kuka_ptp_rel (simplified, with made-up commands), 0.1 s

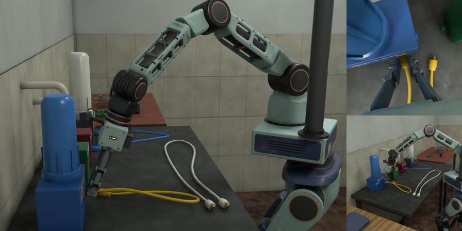R joints -49 52 22 76 -41 42 54, 388 592 904, 29 20 -94, 57 -82 0, 20. Torso joints 362. Base. Camera -276 1443 1345, 44 -87 -23, -89 -45 1

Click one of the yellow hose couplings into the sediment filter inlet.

PTP_REL {A1 0.03, A2 0.05, A3 0.01, A4 -0.06, A5 0.00, A6 0.00, A7 -0.05}
GRIP(0.0)
